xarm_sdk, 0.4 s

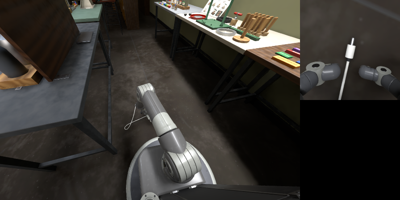R 660 30 54, 14 -31 -94, -91 -41 0, 28, tips 0 -27 158, 30 123 159, 0 24 160, -30 123 158. Base. Camera 15 142 1110, 62 -12 -77, -19 -98 0
arm.set_servo_cartesian([660.4, 29.6, 53.9, 179.9, -20.1, -65.9])
arm.set_gripper_position(159)
arm.move_thumb(0.0, -27.3, 158.0)
arm.move_index(30.3, 123.1, 158.5)
arm.move_middle(0.0, 24.5, 159.8)
arm.move_ring(-30.3, 123.4, 158.3)
base.move(0.0, 0.0, 0.0)

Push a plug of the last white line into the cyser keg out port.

arm.set_servo_cartesian([667.5, 13.6, 34.7, 178.4, -22.4, -71.8])
arm.move_thumb(0.0, -27.2, 158.0)
arm.move_index(30.3, 124.5, 157.6)
arm.move_middle(0.0, 24.8, 159.7)
arm.move_ring(-30.3, 125.2, 157.0)
